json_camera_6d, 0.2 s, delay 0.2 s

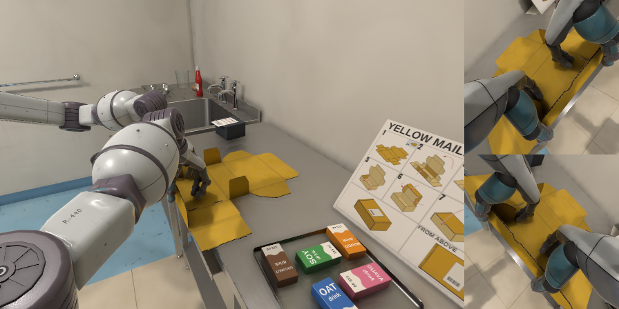R -148 124 806, -19 95 26, 69 -6 72, 67, tips 22 14 153, 30 101 155, 6 100 154. L -208 63 946, -25 87 43, -96 -18 -20, 76, tips 21 -7 153, 29 -102 155, 6 -105 154. Base. Camera 523, -2 -89 -46
{"right": {"position": [-0.148, 0.124, 0.806], "rotation": [-0.700, -0.319, 0.638, 0.687, -0.059, 0.724], "gripper": 0.067, "thumb": [0.022, 0.014, 0.153], "index": [0.030, 0.101, 0.155], "middle": [0.006, 0.100, 0.154]}, "left": {"position": [-0.208, 0.063, 0.946], "rotation": [0.092, 0.460, -0.883, -0.963, -0.183, -0.196], "gripper": 0.076, "thumb": [0.021, -0.007, 0.153], "index": [0.029, -0.102, 0.155], "middle": [0.006, -0.105, 0.154]}, "base": [0.000, 0.000, 0.000]}

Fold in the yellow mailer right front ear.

{"right": {"position": [-0.155, 0.053, 0.767], "rotation": [-0.706, -0.312, 0.636, 0.679, -0.042, 0.733], "gripper": 0.080, "thumb": [0.022, 0.008, 0.153], "index": [0.030, 0.108, 0.155], "middle": [0.006, 0.107, 0.154]}, "left": {"position": [-0.208, 0.073, 0.953], "rotation": [0.085, 0.464, -0.882, -0.954, -0.218, -0.206], "gripper": 0.060, "thumb": [0.020, -0.017, 0.154], "index": [0.030, -0.110, 0.155], "middle": [0.005, -0.106, 0.154]}, "base": [0.000, 0.000, 0.000]}
